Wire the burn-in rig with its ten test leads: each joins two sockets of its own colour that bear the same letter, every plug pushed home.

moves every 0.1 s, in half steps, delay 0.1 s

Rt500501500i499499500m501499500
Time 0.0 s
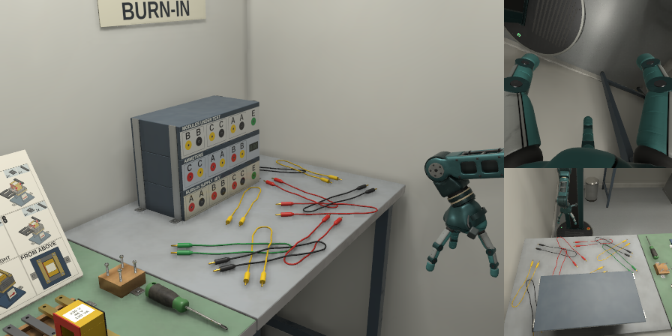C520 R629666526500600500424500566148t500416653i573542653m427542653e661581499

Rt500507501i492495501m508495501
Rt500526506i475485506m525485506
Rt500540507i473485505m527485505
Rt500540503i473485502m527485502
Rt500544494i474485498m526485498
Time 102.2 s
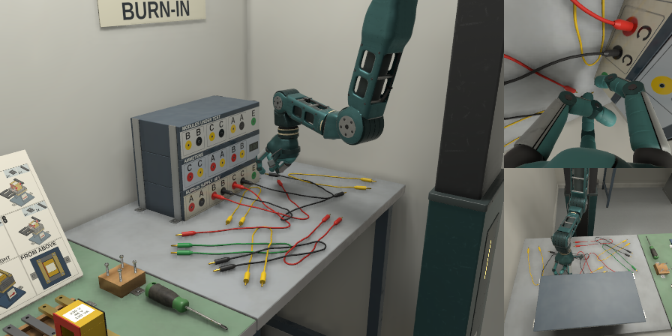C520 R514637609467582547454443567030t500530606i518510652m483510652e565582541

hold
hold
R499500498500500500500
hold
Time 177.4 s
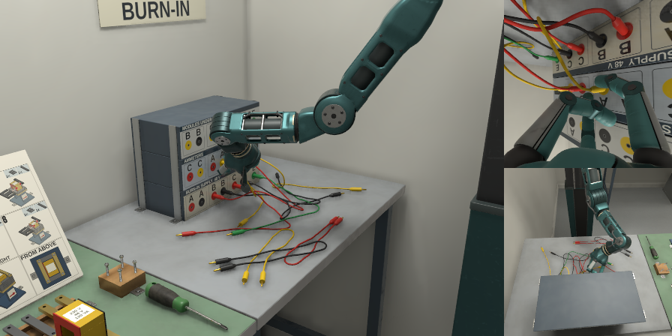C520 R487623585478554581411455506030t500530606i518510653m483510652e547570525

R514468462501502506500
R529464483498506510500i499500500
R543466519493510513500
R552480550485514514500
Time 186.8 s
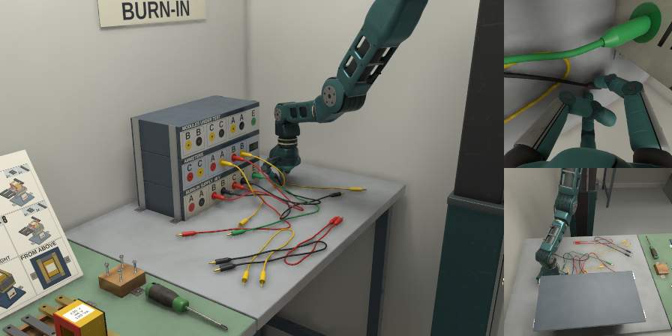C520 R522650634485581556479442578030t500530606i517510652m483510652e558568563

R500500496500480500500
hold
hold
hold
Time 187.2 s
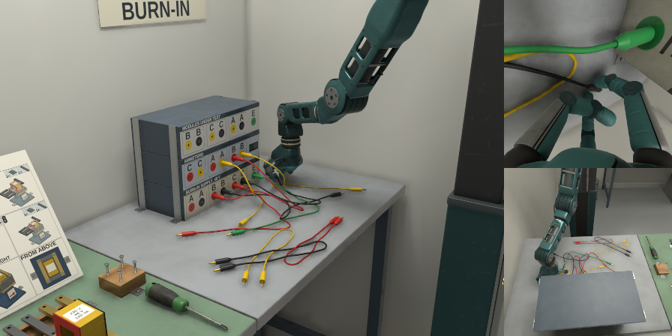C520 R521650634477581554469442575030t500529606i517510652m483510652e559569563

hold
hold
R498500501
hold
hold
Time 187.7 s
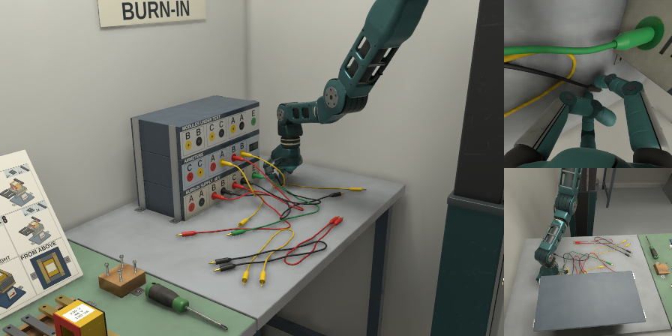C520 R521650634477581554469442575030t500529606i517510652m483510652e559569563

hold
Ri482489492m518490493
Ri478487486m522487486
Ri479488485m521488485
R500502500i479488484m521488484
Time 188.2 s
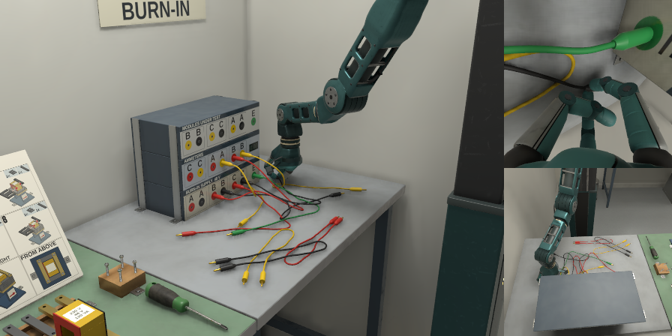C520 R521650634477581554469441575020t500530606i510506650m489507651e559569563

hold
hold
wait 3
R514484515500498500500
R528466529
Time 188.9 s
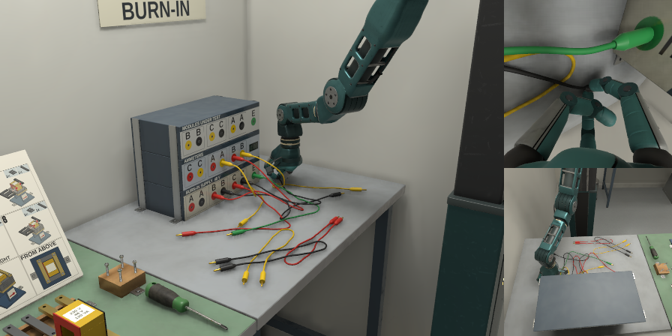C520 R521650634477581554469441575020t500530606i510506649m489507650e559569563

R537444529500494500500
R540430518500490500500
R535424494500486500500
R523430466500486500500
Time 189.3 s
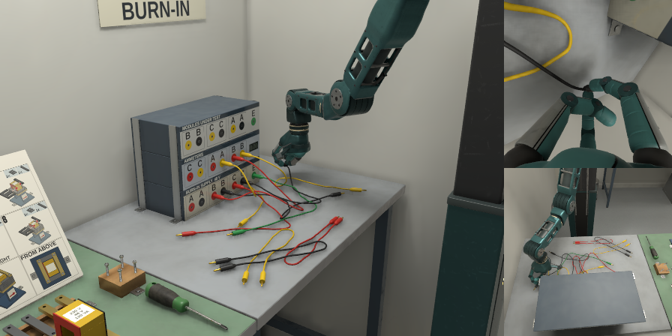C520 R528639639475581553466442573019t500529606i510506649m489507650e564571563

R513446446502488499500
R505466439502492499500
R500484460500496500500
hold
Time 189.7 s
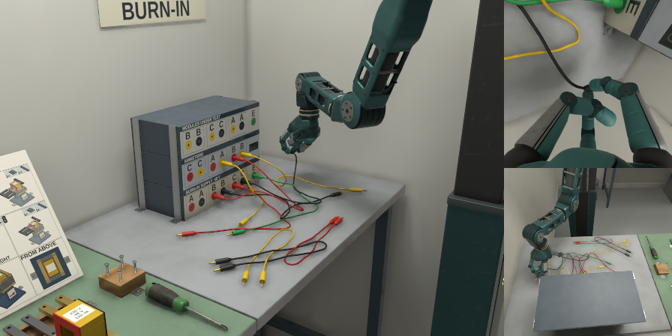C520 R532627629470581551459441570020t500530606i510506649m489507650e569576552

hold
hold
hold
hold
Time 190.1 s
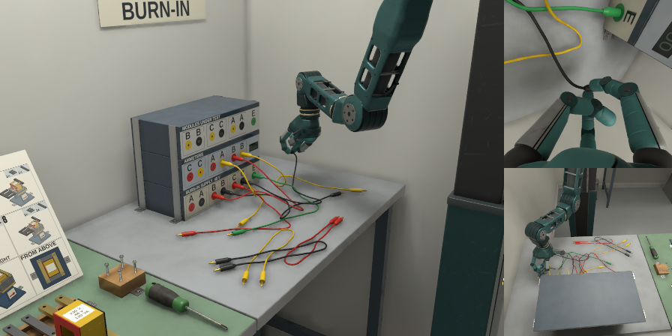C520 R532627628470581550459441570019t500529606i510506649m489507650e569577551

hold
R496500502 B498500500
R492500506 B496500500
R490500507 B494500500
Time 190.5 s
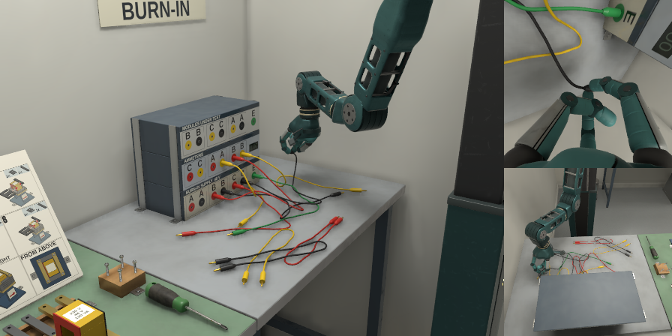C520 R532627628470581550459441570020t500530606i510506649m489507650e569577551

R488498508 B492500500
R485498510 B490500500
R481498512 B488500500
R479500515 B487500500
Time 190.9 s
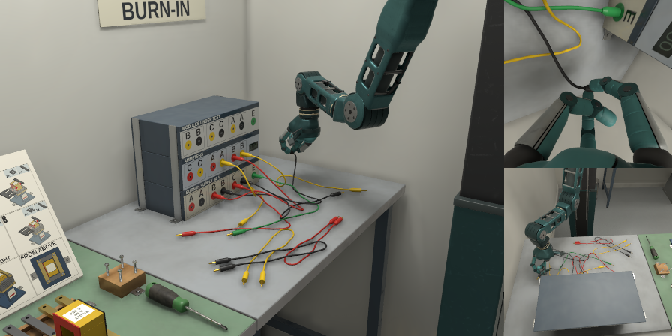C520 R531627628470581550459441570020t500530606i510506649m489507650e570576552

R477500516 B486500500
R475498517 B485500500
R475500517 B484500500
R475500517 B484500500
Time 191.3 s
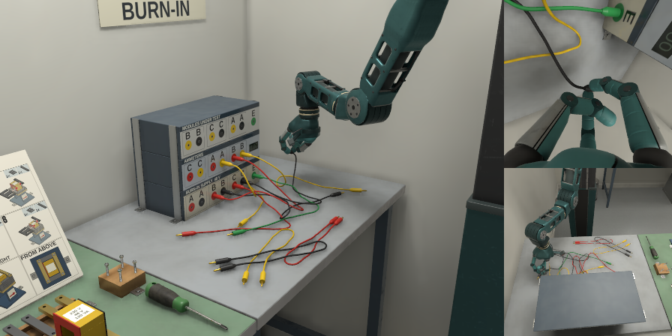C520 R531627628470581550459441570019t500529606i510506649m489507650e572573553

R477498516 B485500500
R477498516 B485500500
R475500517 B486500500
R477500516 B486500500
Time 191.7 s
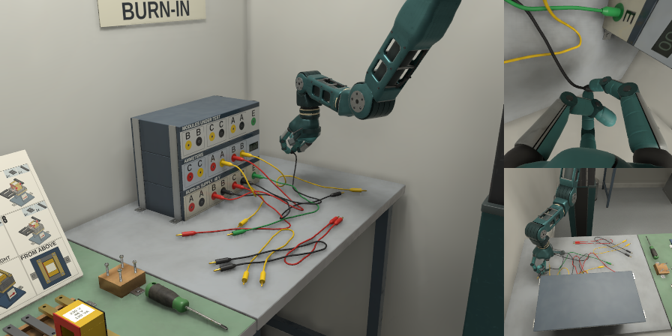C520 R532626628470581551459441570020t500530606i510506649m489507650e574569553

R480500514 B488500500
R484500513 B489500500
R485500510 B491500500
R487498509 B493500500
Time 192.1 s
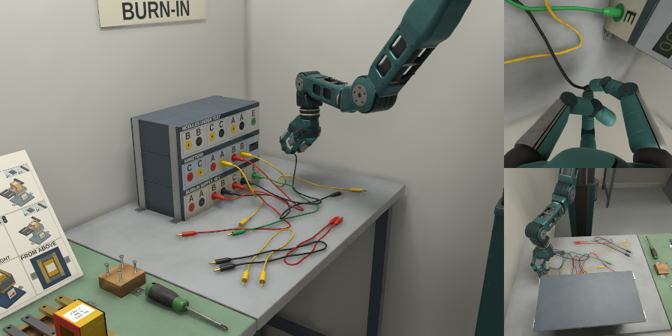C520 R532627628470581550459441570019t500529606i510506649m489507650e575566554

R492500506 B495500500
R496500504 B497500500
R496500502
hold
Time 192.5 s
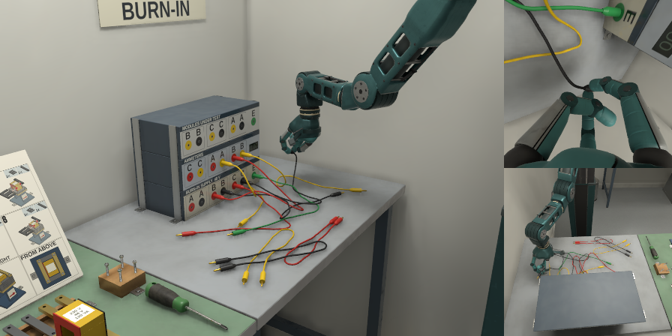C520 R532626628470581550459441570020t500530606i510506649m489507650e575564554

hold
hold
hold
hold
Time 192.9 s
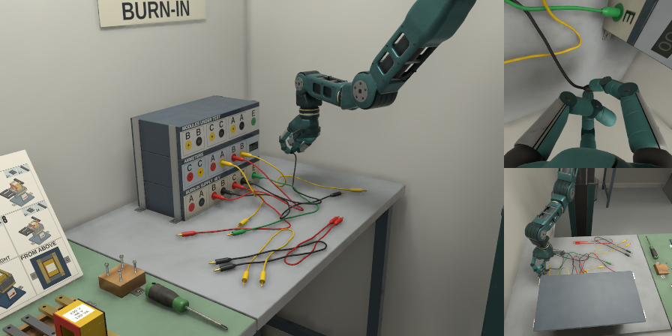C520 R531627628470581550459441570020t500530606i510506649m489507650e575564554

R496476488504498509500
R493452472508494521500
R488450450504488534500
R483460435497482544500
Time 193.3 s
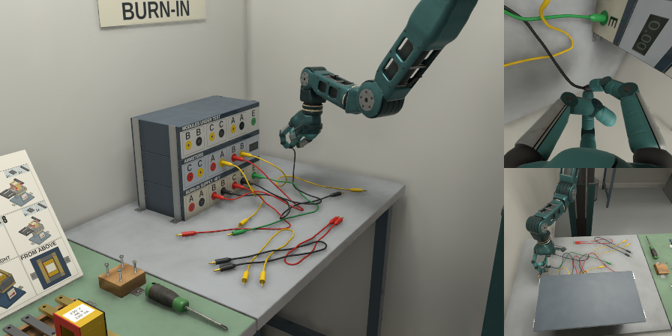C520 R530620624460576552463435566019t500530606i510506649m489507650e578568550

R479470432494476546500
R481476436488474544500
R481480440486472543500
R481482445483470542500
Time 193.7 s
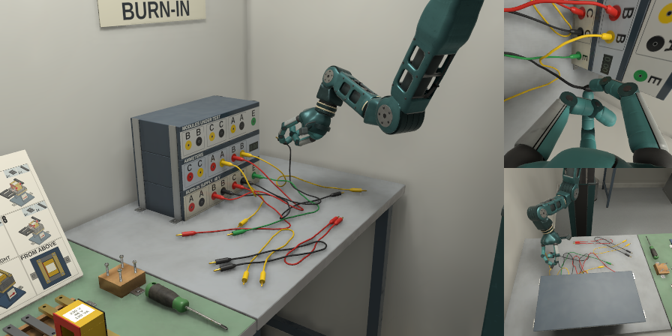C520 R525613608429560537475429566020t500530606i510506649m489507650e588576540

R479482445481468538500
R480482443480468537500
R478480439479468535500
R474480435479466533500
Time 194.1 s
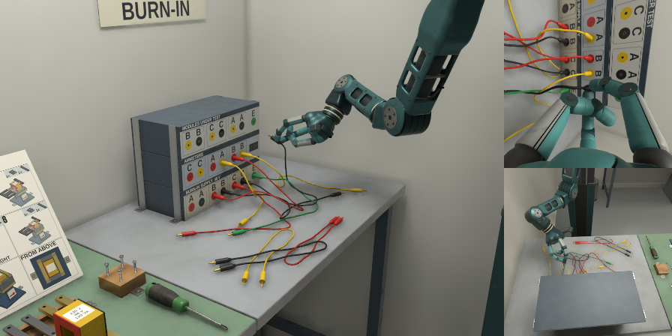C520 R520608595409539511479432570019t500529606i510506649m489507650e591577539

R466476432477468530500
R455470433478474522500
R437468451479484508500
R421466472481494494500
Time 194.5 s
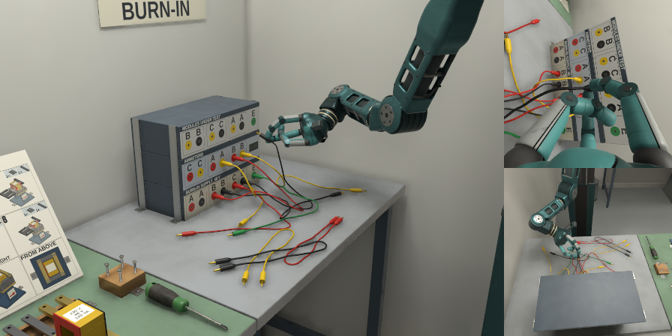C520 R511602580403521486476440576020t500530606i510506649m489507650e589576541

R417468499481498480500
R420474522477500471500
R433478531473500464500
R451482527474500462500
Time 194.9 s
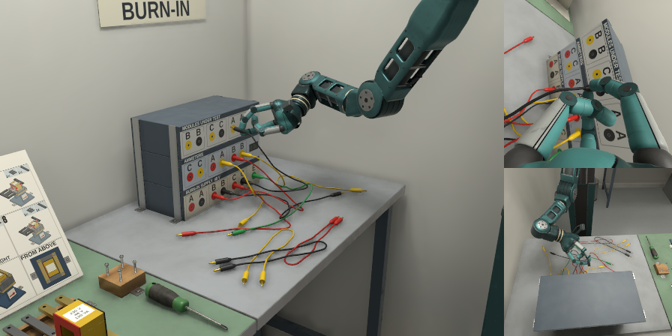C520 R493596581408534480467458584019t500530606i510506649m489507650e578568549

R480502514486500476500
R505522502497500495500
R512528501500500500500
R505522502499500498500
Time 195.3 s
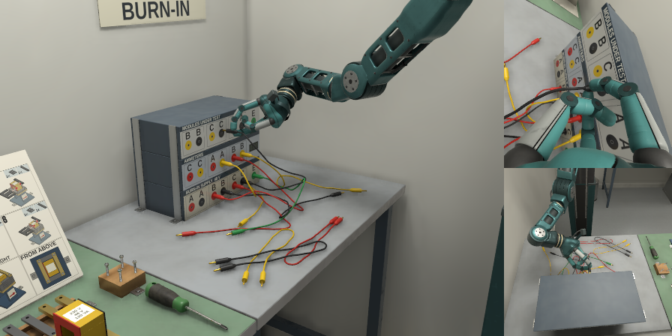C520 R490598583413544476461471588019t500530606i510506649m489507650e569558558

R499512503
hold
hold
hold
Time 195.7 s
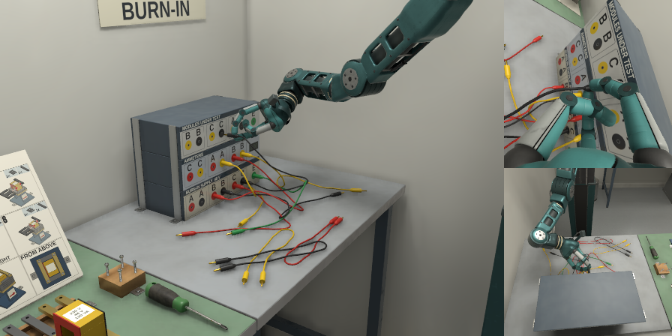C520 R490600584414545476461472588020t500530606i510506649m489507650e569557559

R502498499
hold
R502500499
R502500499
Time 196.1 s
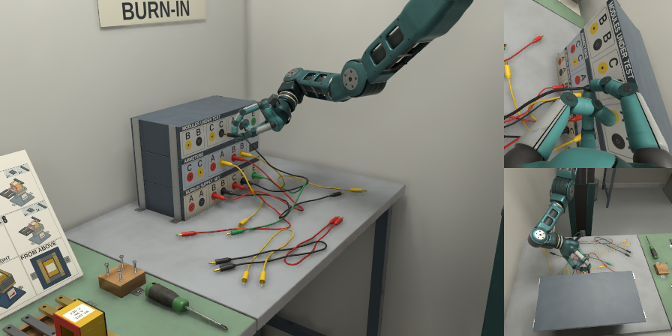C520 R491600584414545476461472588019t500529606i510506649m489507650e569557559

hold
hold
R496500502
R493498504499500498500
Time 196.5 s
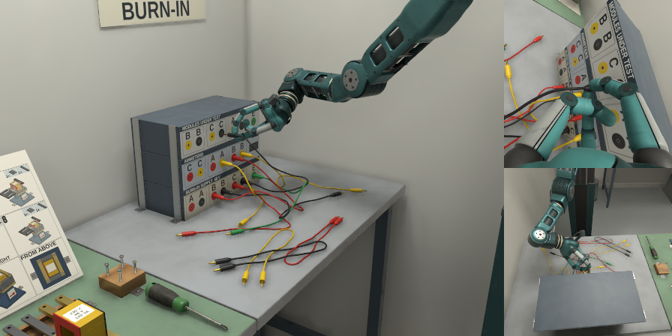C520 R491600584414545476461472588019t500530606i510506649m489507650e569558559

hold
R496500502
R496502502
R496500502
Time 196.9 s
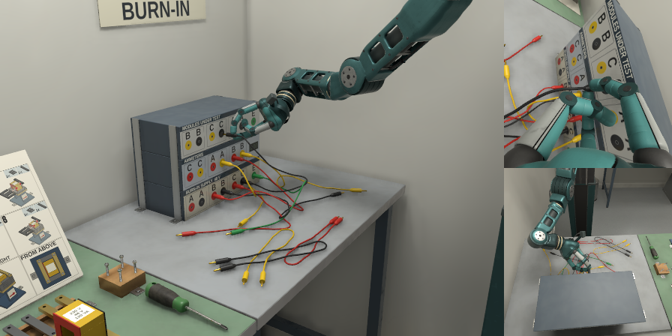C520 R489600584414545476461472588019t500530606i510506649m489507650e568556560

hold
R498498501
hold
R496500502
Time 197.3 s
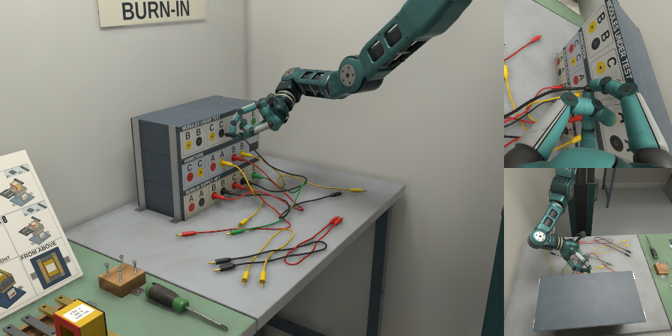C520 R489600584414545476461472588019t500530606i510506649m489507650e568555560

hold
hold
hold
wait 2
R498502501
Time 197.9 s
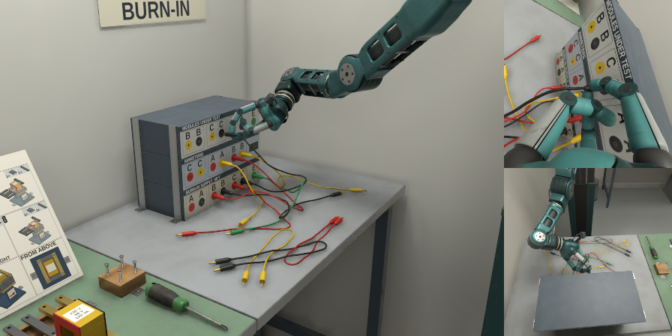C520 R489600585414545476461472588019t500530606i510506649m489507650e567554561

hold
hold
R496502502
R495502503
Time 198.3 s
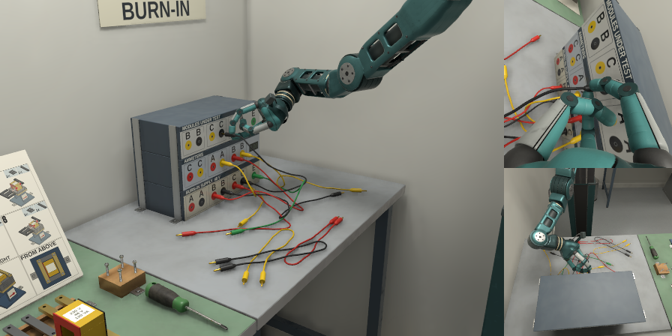C520 R489600585414545476461472588019t500529606i510506649m489507650e567554561

hold
hold
hold
hold
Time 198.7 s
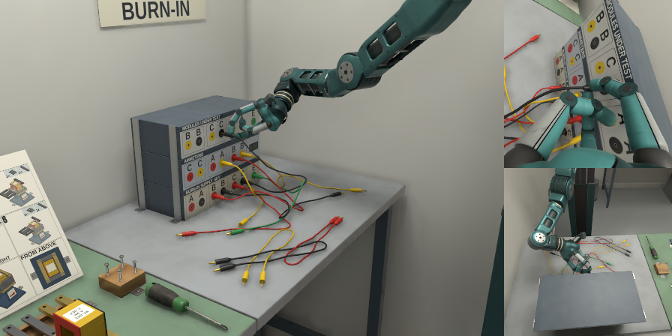C520 R488600585414545476461472588019t500530606i510506649m489507650e567553561

hold
hold
hold
hold
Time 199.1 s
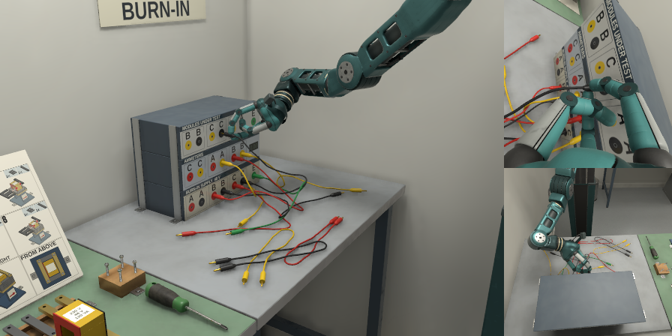C520 R488600585414545476461472588019t500529606i510506649m489507650e567553561

hold
hold
hold
hold
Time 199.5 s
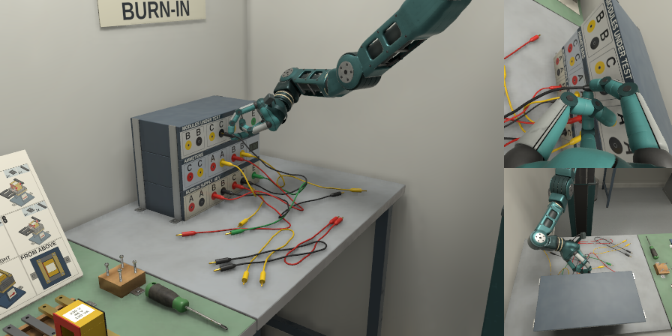C520 R488600585414545476461472588019t500530606i510506649m489507650e567553561

hold
hold
hold
R496500504
R492500506
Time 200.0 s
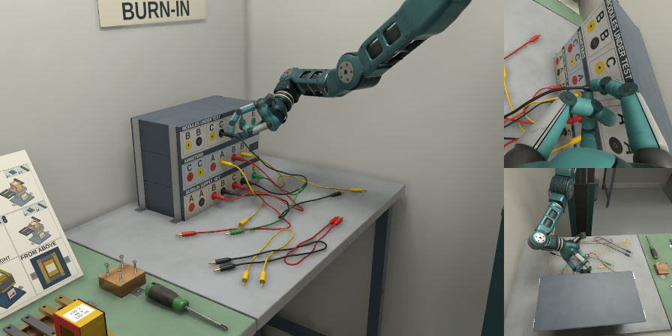C520 R488600585414545476461472588019t500529606i510506649m489507650e567553561

R490500507
R488500508
hold
hold
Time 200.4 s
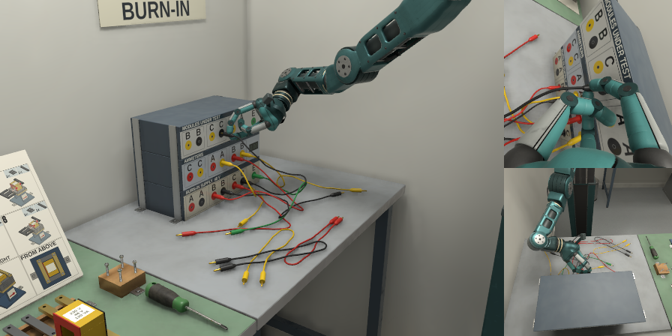C520 R487600586414545476461472588019t500530606i510506649m489506650e565550564

hold
Ri496498496m503498497
Ri511506498m489506498
hold
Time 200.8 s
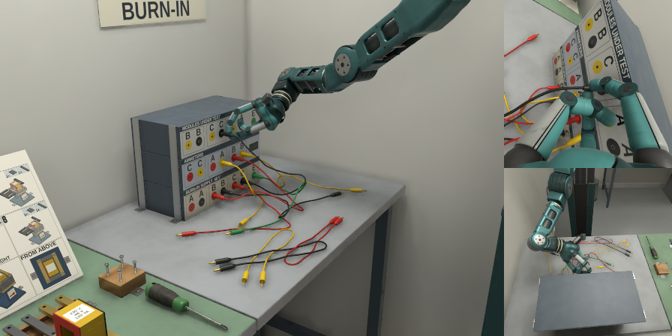C520 R487600586414545476461472588019t500530606i510506649m489506650e564549564

Ri511506498m488507499
Ri505503503m497502503
Ri499500505m503498504
Ri496498504
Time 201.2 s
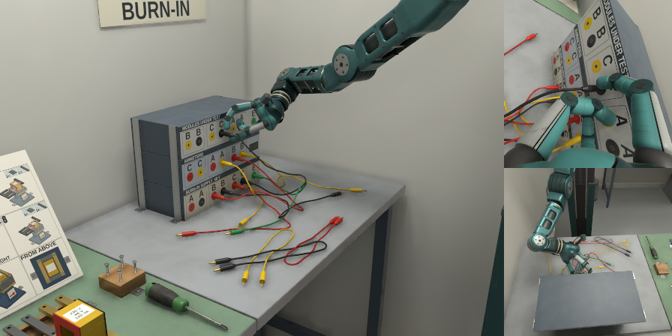C520 R486600586414545476461472588037t500529606i521512647m477513649e564549564

Ri496498503
Rm503499501
hold
hold
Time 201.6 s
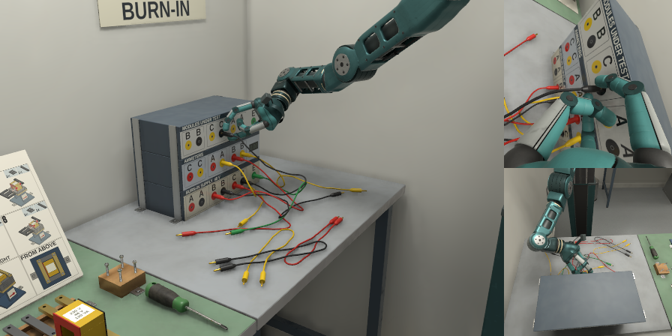C520 R486600586414545476461472588031t500530606i518510653m482510652e564549564

hold
R509504491505506506500
R519508484509512513500
R518508482507510510500
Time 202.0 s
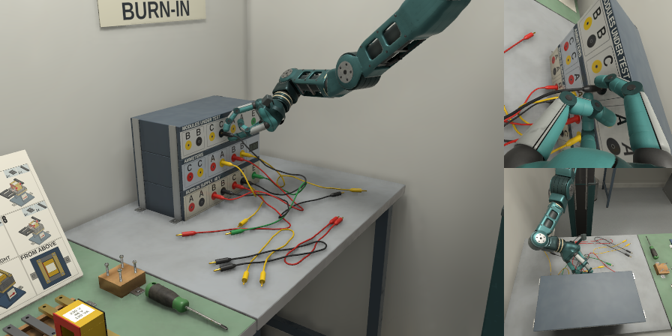C520 R487601585412543480464469588030t500530606i517510653m483510653e566553561

hold
R502500499
hold
Ri495497500m505497500
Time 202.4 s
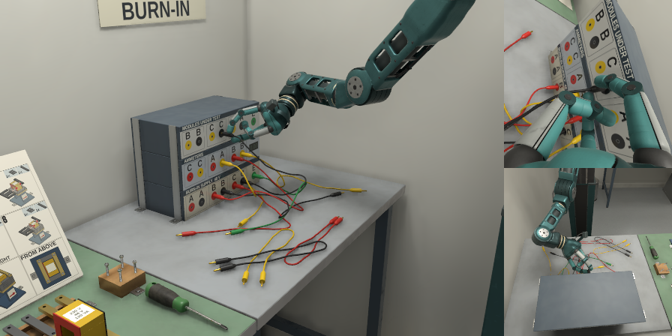C520 R489601584410541484468466588030t500530606i517510653m483510653e571561555

Ri479488488m521488488
Ri478487486m522487486
Ri479488484m521488484
Ri479488484m521488484
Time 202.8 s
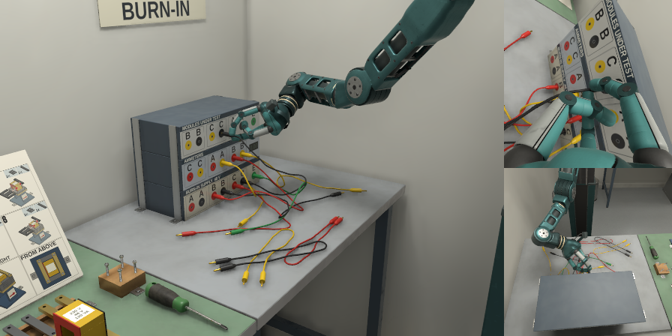C520 R489601584410541484468466588018t500530606i510506650m491505650e571561555

hold
hold
hold
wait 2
R491498504
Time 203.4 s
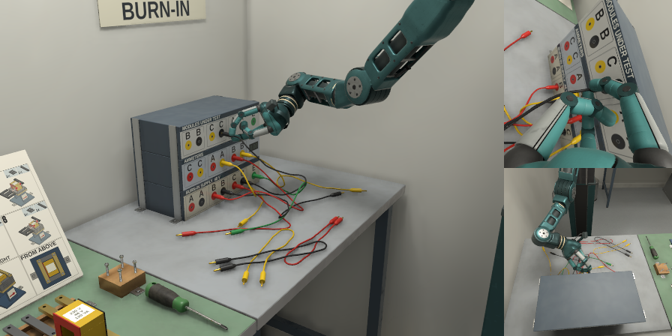C520 R489601584410541483468466588017t500530606i509505649m491505649e571561555

R482496509
R478494513
R475496517
R475496517
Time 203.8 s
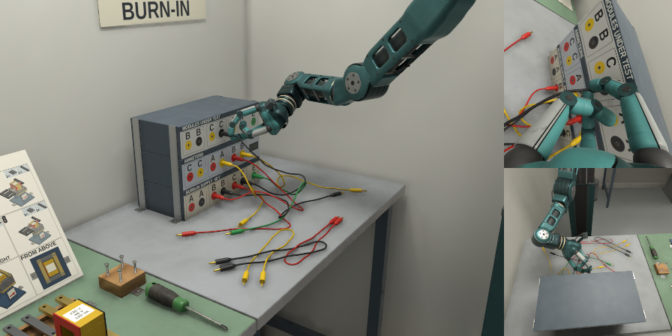C520 R488601584411541483467467588017t500530606i509505649m491505649e569559557

R476496514
R479496513
hold
hold
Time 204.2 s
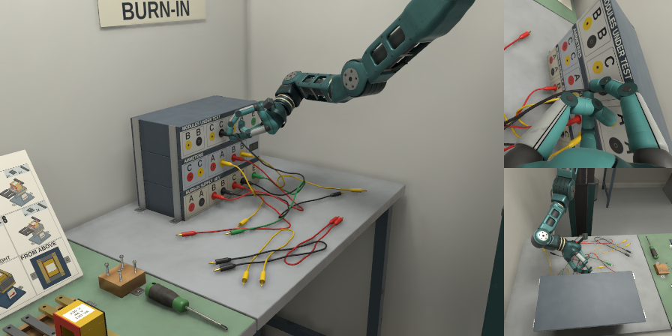C520 R487601585411542482467467589017t500529606i509505649m491505649e568557558

R487498509
R492500506
R497502504
R501502502
